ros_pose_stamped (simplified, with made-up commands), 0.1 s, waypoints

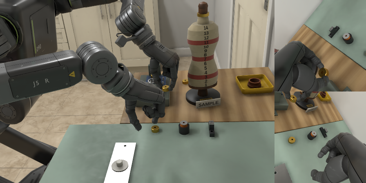R 473 -325 102, 0 0 -100, 82 57 0, 17, tips 15 24 124, 15 70 126, 7 43 74, -10 41 66, -22 39 60. L 514 -114 86, 0 -1 -100, -94 33 -1, 9, tips 15 -29 124, 16 -61 125, 6 -44 63, -10 -42 56, -22 -41 51. Base. Camera 559 -919 518, -15 86 -48, 99 11 -10
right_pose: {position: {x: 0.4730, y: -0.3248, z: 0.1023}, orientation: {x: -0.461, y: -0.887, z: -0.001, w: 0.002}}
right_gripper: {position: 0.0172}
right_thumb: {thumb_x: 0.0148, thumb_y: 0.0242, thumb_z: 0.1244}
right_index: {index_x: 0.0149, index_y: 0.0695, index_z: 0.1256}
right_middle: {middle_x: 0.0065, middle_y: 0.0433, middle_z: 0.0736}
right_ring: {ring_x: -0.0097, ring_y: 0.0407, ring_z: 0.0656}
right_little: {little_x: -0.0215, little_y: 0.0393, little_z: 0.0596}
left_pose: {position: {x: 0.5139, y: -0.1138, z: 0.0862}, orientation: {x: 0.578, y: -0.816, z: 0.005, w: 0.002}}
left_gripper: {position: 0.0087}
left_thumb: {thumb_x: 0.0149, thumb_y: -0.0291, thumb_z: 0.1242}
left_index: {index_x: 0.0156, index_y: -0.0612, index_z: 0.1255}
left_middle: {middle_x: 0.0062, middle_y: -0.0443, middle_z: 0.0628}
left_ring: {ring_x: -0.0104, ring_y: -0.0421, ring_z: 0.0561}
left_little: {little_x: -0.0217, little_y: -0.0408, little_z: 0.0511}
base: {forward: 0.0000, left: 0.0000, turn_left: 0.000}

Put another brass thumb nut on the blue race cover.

right_pose: {position: {x: 0.4734, y: -0.3253, z: 0.1025}, orientation: {x: -0.464, y: -0.886, z: -0.001, w: 0.002}}
right_thumb: {thumb_x: 0.0150, thumb_y: 0.0243, thumb_z: 0.1245}
right_index: {index_x: 0.0147, index_y: 0.0694, index_z: 0.1256}
right_middle: {middle_x: 0.0065, middle_y: 0.0434, middle_z: 0.0739}
right_ring: {ring_x: -0.0097, ring_y: 0.0407, ring_z: 0.0653}
right_little: {little_x: -0.0214, little_y: 0.0394, little_z: 0.0596}
left_pose: {position: {x: 0.5011, y: -0.0956, z: 0.1107}, orientation: {x: 0.703, y: -0.711, z: 0.001, w: -0.002}}
left_gripper: {position: 0.0000}
left_thumb: {thumb_x: 0.0159, thumb_y: -0.0417, thumb_z: 0.1205}
left_index: {index_x: 0.0173, index_y: -0.0499, index_z: 0.1220}
left_middle: {middle_x: 0.0061, middle_y: -0.0443, middle_z: 0.0627}
left_ring: {ring_x: -0.0097, ring_y: -0.0417, ring_z: 0.0566}
left_little: {little_x: -0.0212, little_y: -0.0407, little_z: 0.0516}
base: {forward: -0.0002, left: -0.0002, turn_left: 0.001}
